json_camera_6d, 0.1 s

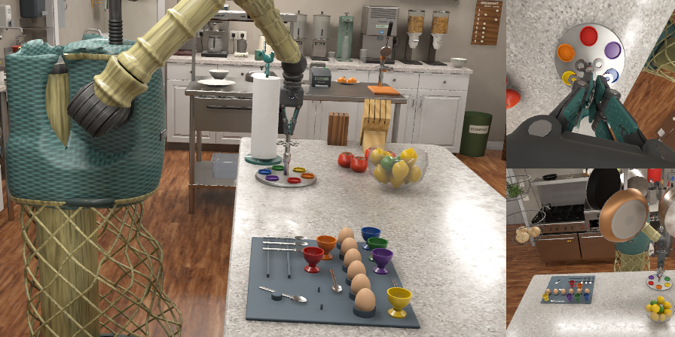R 126 -140 2224, -6 95 31, -100 -6 0, 6. Base. Camera 665, 4 -96 -28
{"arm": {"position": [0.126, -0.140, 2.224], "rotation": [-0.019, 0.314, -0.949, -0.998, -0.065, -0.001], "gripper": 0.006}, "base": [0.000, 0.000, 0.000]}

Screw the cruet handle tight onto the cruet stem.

{"arm": {"position": [0.127, -0.141, 2.222], "rotation": [-0.351, 0.259, -0.900, -0.935, -0.158, 0.319], "gripper": 0.000}, "base": [0.000, 0.000, 0.000]}
